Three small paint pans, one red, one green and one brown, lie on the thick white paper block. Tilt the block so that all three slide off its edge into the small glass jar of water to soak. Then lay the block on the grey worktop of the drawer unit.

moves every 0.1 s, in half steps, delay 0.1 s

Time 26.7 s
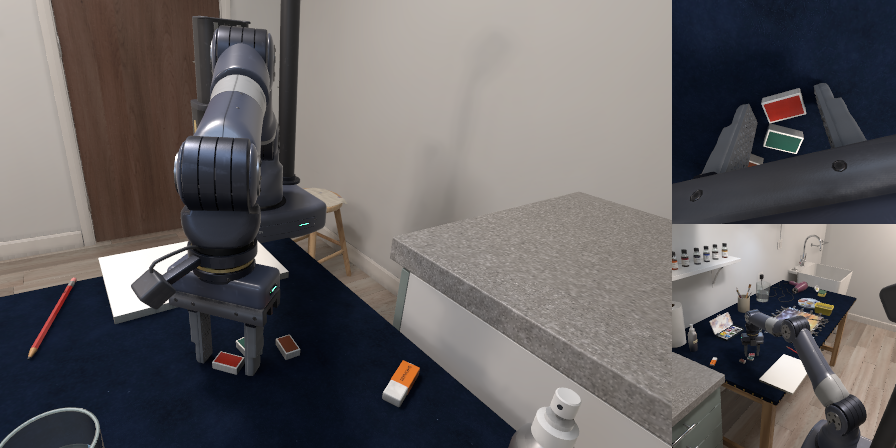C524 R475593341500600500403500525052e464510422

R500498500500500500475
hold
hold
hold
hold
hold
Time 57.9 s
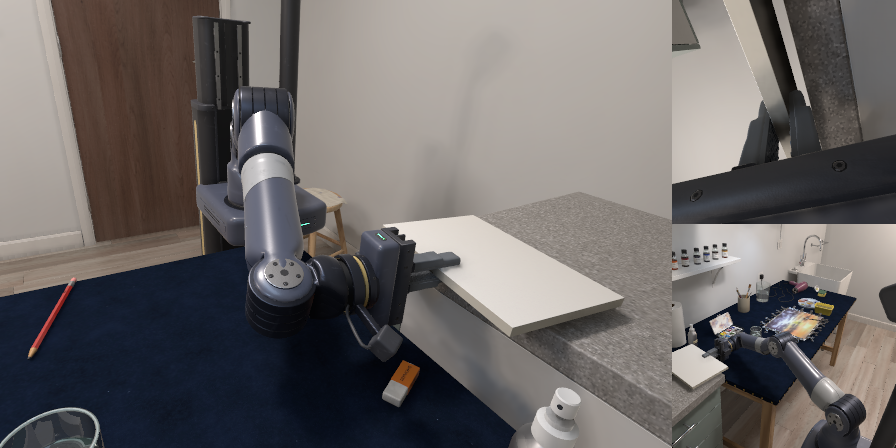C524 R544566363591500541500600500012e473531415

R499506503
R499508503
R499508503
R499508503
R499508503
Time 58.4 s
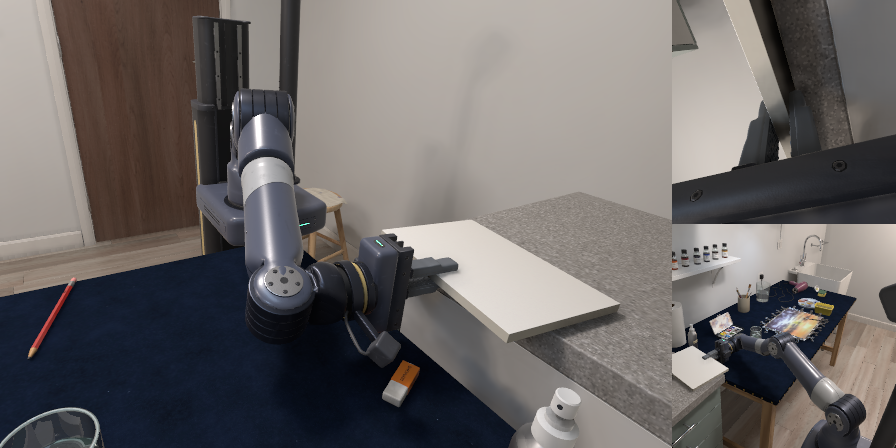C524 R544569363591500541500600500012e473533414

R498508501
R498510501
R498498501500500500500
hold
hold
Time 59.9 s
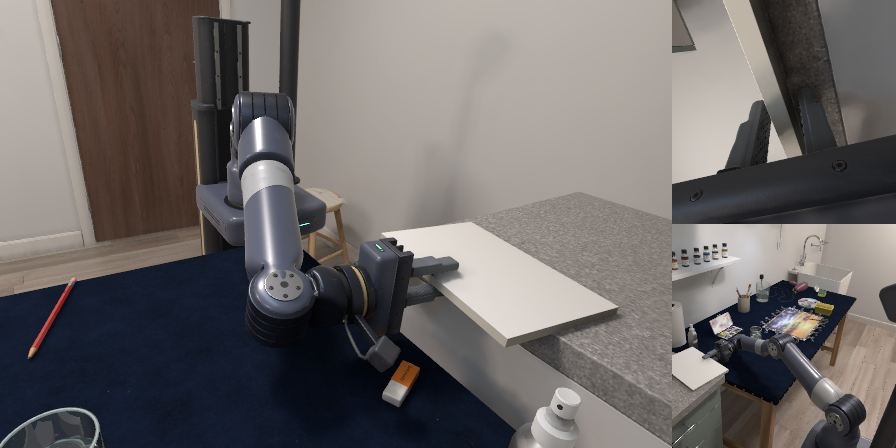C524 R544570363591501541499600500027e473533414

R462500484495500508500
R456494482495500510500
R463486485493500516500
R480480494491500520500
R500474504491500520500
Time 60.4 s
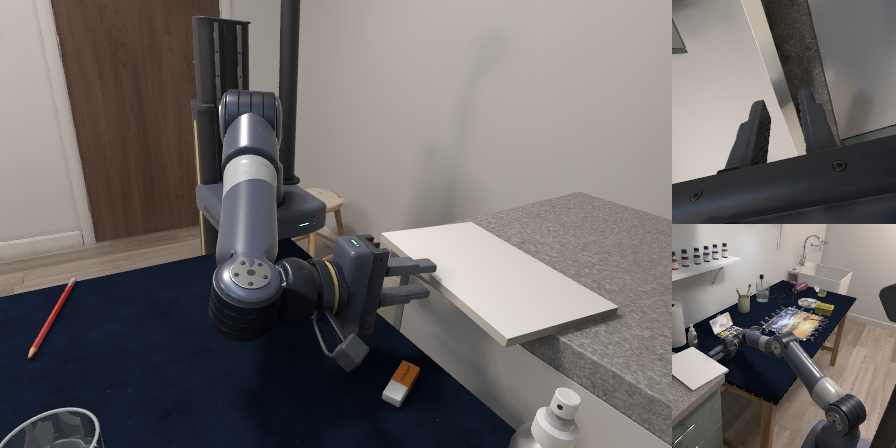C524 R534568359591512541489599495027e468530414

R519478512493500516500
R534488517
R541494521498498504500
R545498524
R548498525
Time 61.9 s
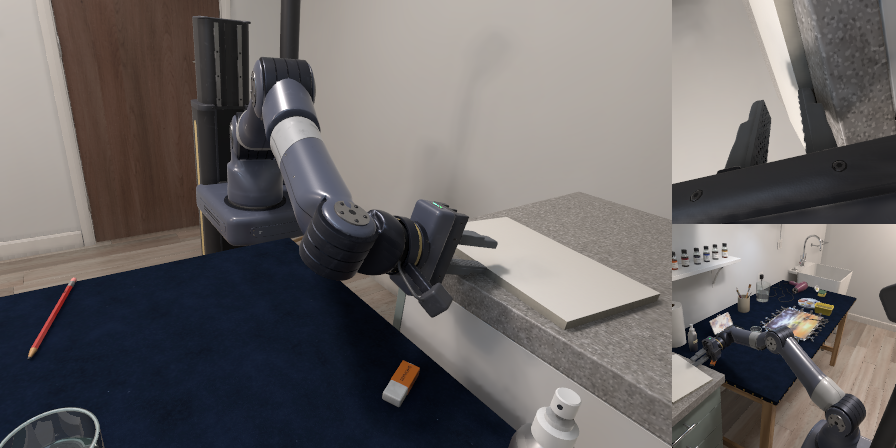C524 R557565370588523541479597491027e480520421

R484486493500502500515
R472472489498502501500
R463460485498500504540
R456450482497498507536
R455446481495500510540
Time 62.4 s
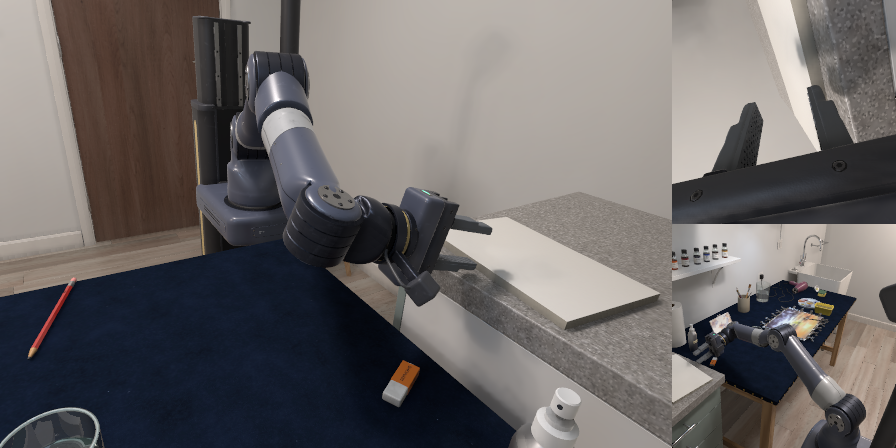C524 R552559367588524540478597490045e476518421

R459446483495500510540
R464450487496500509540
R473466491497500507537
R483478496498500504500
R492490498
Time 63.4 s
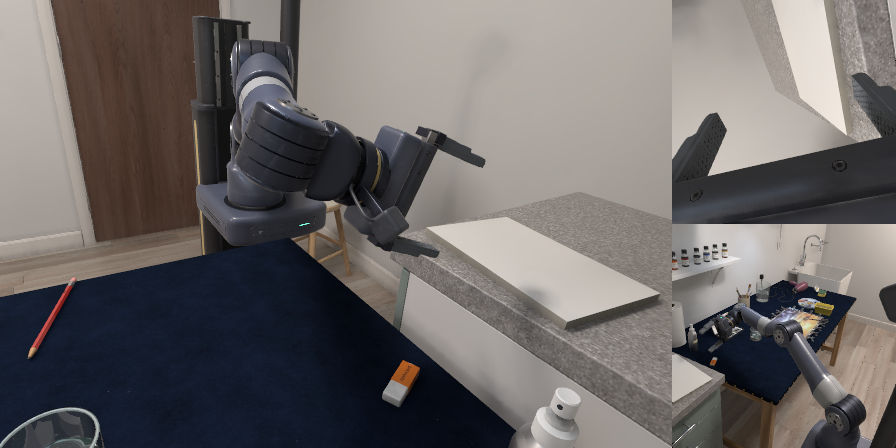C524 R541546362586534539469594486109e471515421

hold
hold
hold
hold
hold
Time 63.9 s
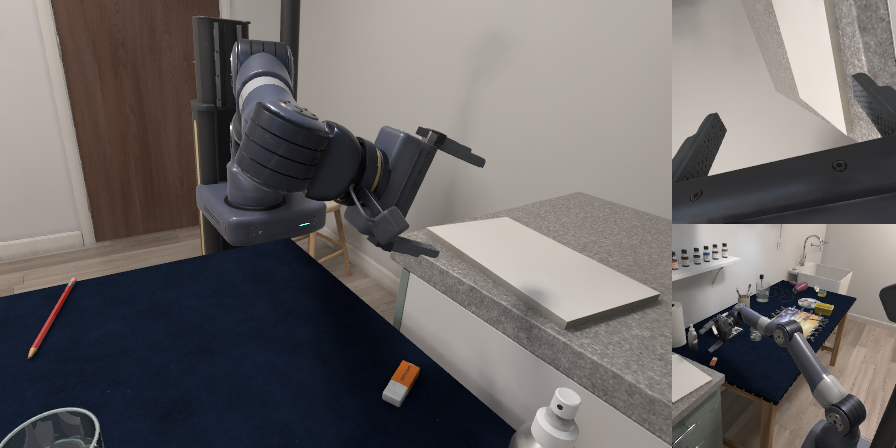C524 R541546362586534539469594486109e471515421

hold
hold
hold
hold
hold
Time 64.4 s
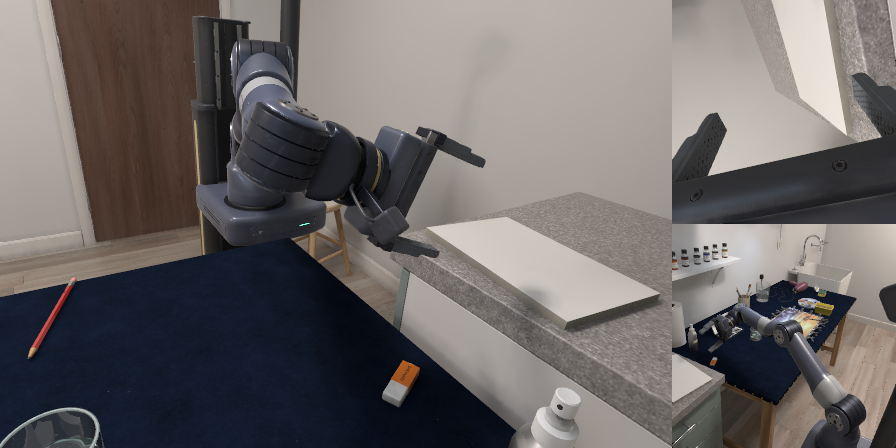C524 R541546362586534539469594486109e471515421

hold
hold
hold
hold
hold
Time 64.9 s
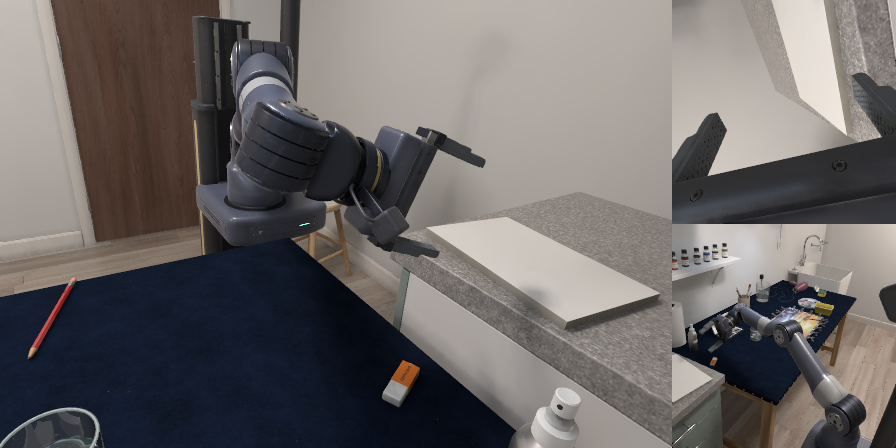C524 R541546362586534539469594486109e471515421

done
